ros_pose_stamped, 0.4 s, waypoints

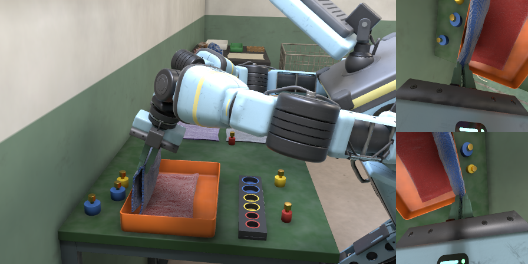R 653 47 149, 35 10 -93, 93 7 36, 4. L 635 265 147, 36 -4 -93, -93 -7 -36, 4. Base. Camera 391 1072 530, 14 -93 -33, -99 -16 2
right_pose: {position: {x: 0.6534, y: 0.0472, z: 0.1491}, orientation: {x: 0.663, y: 0.725, z: 0.160, w: 0.097}}
right_gripper: {position: 0.0043}
left_pose: {position: {x: 0.6352, y: 0.2653, z: 0.1470}, orientation: {x: -0.716, y: 0.673, z: -0.148, w: 0.110}}
left_gripper: {position: 0.0043}
base: {forward: 0.0000, left: 0.0000, turn_left: 0.000}

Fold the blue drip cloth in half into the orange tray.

right_pose: {position: {x: 0.6548, y: 0.0468, z: 0.1445}, orientation: {x: 0.662, y: 0.724, z: 0.165, w: 0.101}}
right_gripper: {position: 0.0000}
left_pose: {position: {x: 0.6372, y: 0.2659, z: 0.1425}, orientation: {x: -0.716, y: 0.673, z: -0.151, w: 0.111}}
left_gripper: {position: 0.0000}
base: {forward: 0.0000, left: 0.0001, turn_left: 0.000}
